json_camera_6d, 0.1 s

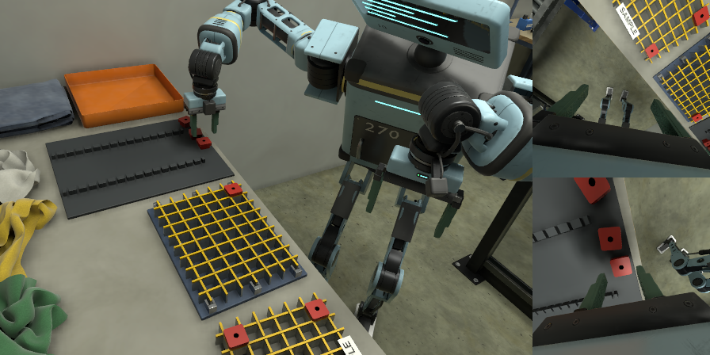R -186 -141 1237, -11 78 61, 88 -21 43, 52. L 243 69 728, -10 79 61, -90 -33 28, 110. Base. Camera 730, 10 -79 -61
{"right": {"position": [-0.186, -0.141, 1.237], "rotation": [-0.460, -0.586, 0.667, 0.881, -0.208, 0.425], "gripper": 0.052}, "left": {"position": [0.243, 0.069, 0.728], "rotation": [-0.421, 0.521, -0.742, -0.901, -0.333, 0.277], "gripper": 0.110}, "base": [0.000, 0.000, 0.000]}

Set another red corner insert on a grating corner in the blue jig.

{"right": {"position": [-0.186, -0.136, 1.241], "rotation": [-0.462, -0.586, 0.666, 0.880, -0.209, 0.427], "gripper": 0.052}, "left": {"position": [0.243, 0.069, 0.728], "rotation": [-0.421, 0.521, -0.743, -0.901, -0.333, 0.277], "gripper": 0.110}, "base": [0.000, 0.000, 0.000]}
